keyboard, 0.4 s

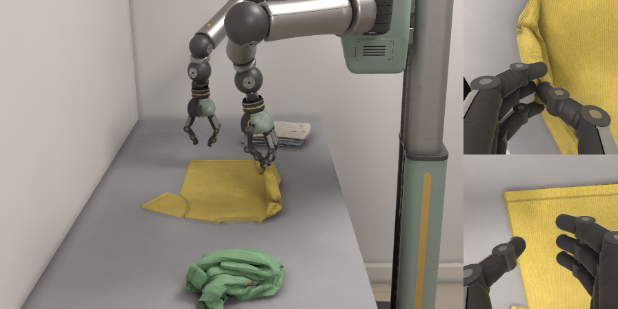R -115 670 2048, 1 100 1, 100 -1 -6, 32, tips 0 -25 145, 23 24 146, 0 24 146, -23 24 146. L 71 624 1711, 16 99 0, -93 15 34, 0, tips 0 4 143, 23 -3 145, 0 -13 148, -23 -1 145. Base. Camera 763, -1 33 94, 100 3 0

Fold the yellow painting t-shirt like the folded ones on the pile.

L> a31 f16 w4 e1 l6
